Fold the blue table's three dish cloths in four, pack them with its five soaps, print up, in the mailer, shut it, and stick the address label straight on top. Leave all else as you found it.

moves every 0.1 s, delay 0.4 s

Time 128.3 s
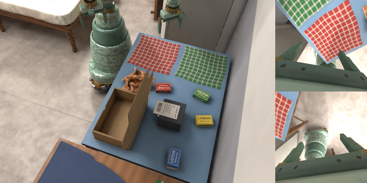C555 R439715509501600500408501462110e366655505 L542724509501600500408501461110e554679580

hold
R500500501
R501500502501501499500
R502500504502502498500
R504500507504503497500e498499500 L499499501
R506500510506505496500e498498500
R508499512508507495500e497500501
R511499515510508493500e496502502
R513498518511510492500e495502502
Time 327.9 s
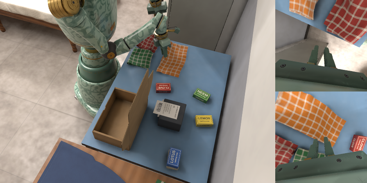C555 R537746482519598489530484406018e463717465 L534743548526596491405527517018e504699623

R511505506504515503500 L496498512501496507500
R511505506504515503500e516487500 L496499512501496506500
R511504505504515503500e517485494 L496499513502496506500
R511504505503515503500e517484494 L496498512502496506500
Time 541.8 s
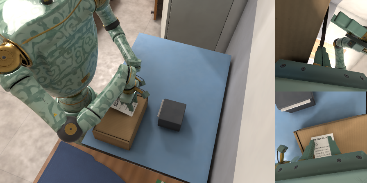C555 R493735392513599496466500406039e438689340 L473736403464500407513401495000e460721518

R500506499
R500506499
R499504499
R499502500
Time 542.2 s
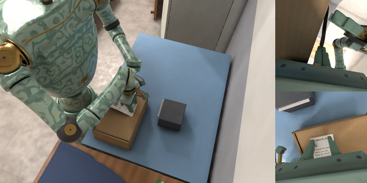C555 R493737391513599495466500406039e437690340 L473736403464500407513401495000e460721518

R500501500
hold
hold
hold
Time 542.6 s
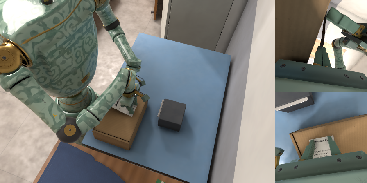C555 R493739391513599496466500406039e437692340 L473736403464500407513401495000e460721518

hold
R500501500
R500502500
R500502500
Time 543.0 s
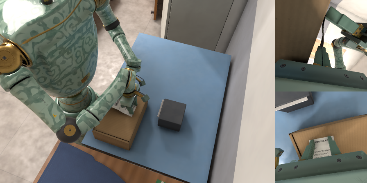C555 R493740391513599496466500406039e436692340 L473736403464500407513401495000e460721518

R500502500
R500502500
hold
hold
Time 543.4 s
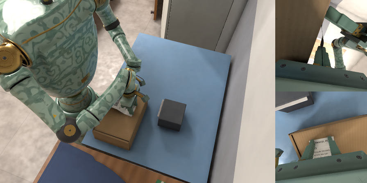C555 R493740391513599495466500406039e436692341 L473736403464500407513401495000e460721518

hold
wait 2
R500502500
hold
hold
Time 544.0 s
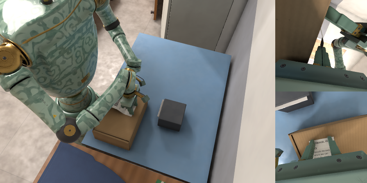C555 R493740391513599496466501406039e436693341 L473736403465500406513401495000e461721518

hold
hold
L500500500500500500500
hold
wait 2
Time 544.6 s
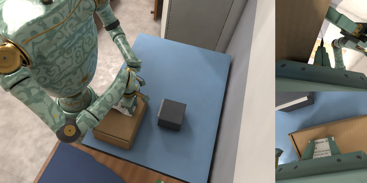C555 R493741391513599496466501406039e436693341 L473736403465500406513401495000e461721518

L499499500500500500512
hold
L499498501
L500498501499501500500
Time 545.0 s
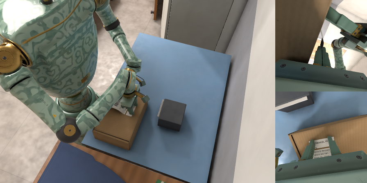C555 R493741391513599496466501406039e436693341 L473736403465501406513401494000e461721518

L501498500
R500502500 L501498499500500500500
L500498500
L501498501
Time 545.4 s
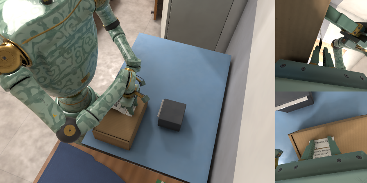C555 R493741391513599496466501406039e436693341 L473736403465501406513401494012e461721518

hold
L502499504499500499500
L503500509499500498500
L504500512499500497500
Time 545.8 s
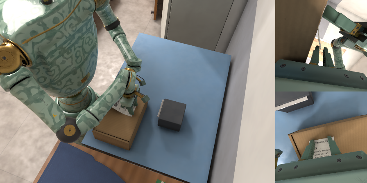C555 R493741391513599496466501406039e436693341 L473735403464500407513401495012e461721518

L504499512498500497500
L505499512498500497500
L505500512499500497500
L504500511499500497500
